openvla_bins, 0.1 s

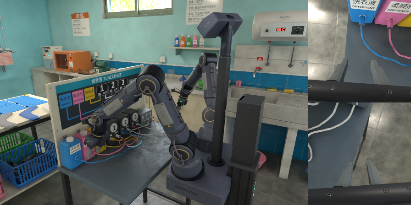R 171 68 1665, -34 87 34, 17 -30 94, 30. L -297 248 1063, -29 83 47, 54 -26 80, 50. Base. Camera 691, -1 -95 -31

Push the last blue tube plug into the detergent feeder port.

done
